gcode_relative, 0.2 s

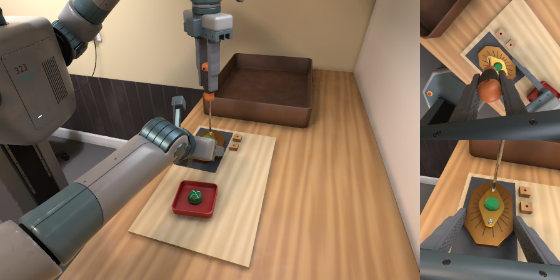R 583 -68 829, 16 76 -63, 98 -20 0, 88. L 594 -6 994, -1 0 -100, 68 -74 -1, 32. Base. Camera 674 -622 1256, -10 81 -58, 99 11 -2

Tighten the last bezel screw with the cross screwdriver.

T1 G91 G1 X0.0 Y0.0 Z0.0 A0.0 B0.0 C0.0 S77.4
T2 G91 G1 X1.0 Y-0.4 Z-0.3 A0.0 B-0.2 C23.6 S0.0
